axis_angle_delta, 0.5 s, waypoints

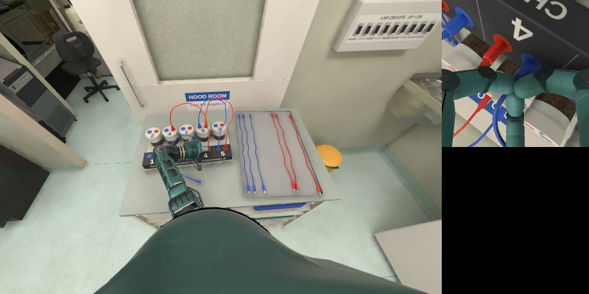R 614 20 942, 60 -42 -68, 33 91 -27, 2, tips 0 -9 138, 7 4 132, -9 5 138. Base. Head -8 54. Camera 96 -11 1651, 58 -8 -81, -14 -99 0

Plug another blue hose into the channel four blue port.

position: -0.2 0.0 -0.4; rotation: 0.13 0.99 0.03 1.3; gripper: 0.0; thumb: 0.0 1.0 -0.8; index: -0.2 -0.1 -0.2; middle: 1.3 -0.8 -1.1
